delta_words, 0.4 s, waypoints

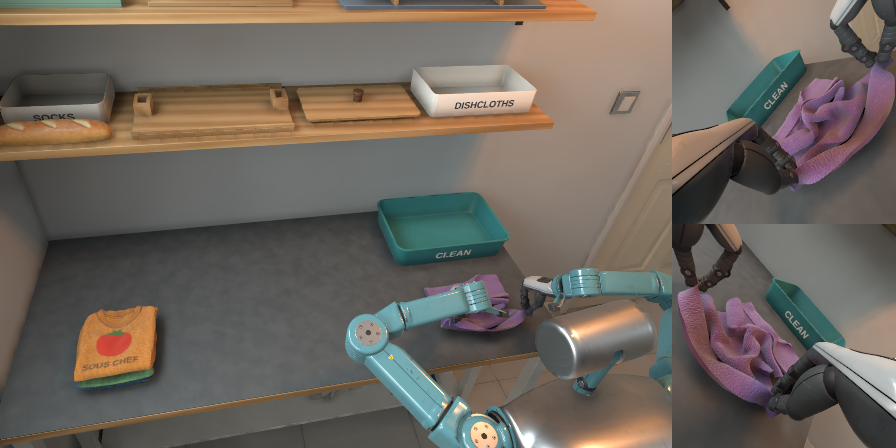R 620 1072 951, 0 100 0, -45 0 89, 0, tips 15 35 125, 21 50 126, 4 51 125. L 403 1072 904, 0 100 0, -1 0 -100, 0, tips 15 -38 125, 21 -51 126, 5 -52 126. Base. Camera 1950, 4 64 77, 100 -7 0

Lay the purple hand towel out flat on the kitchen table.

R right 1 up 11 away 2 close 1t504538480i498476488m501489494 L left 1 up 11 tipaway 0t504464481i498523487m500512493
